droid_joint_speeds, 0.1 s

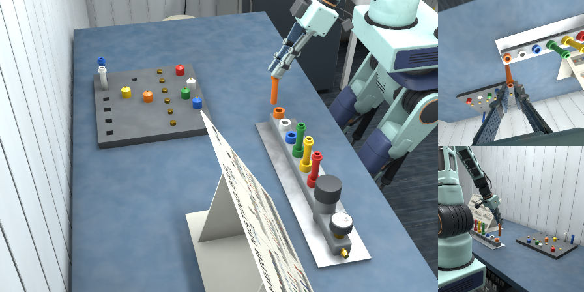R joints -97 17 -61 127 -11 20 49, 438 240 178, 51 1 -86, 0 100 1, 15. Torso joints 374. Base. Camera 794 1315 834, -15 -77 -62, -98 20 -1

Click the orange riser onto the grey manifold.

[-0.05, 0.11, 0.04, 0.11, 0.03, -0.15, 0.11, 1.00, 0.000, 0.000, 0.000, 0.00]
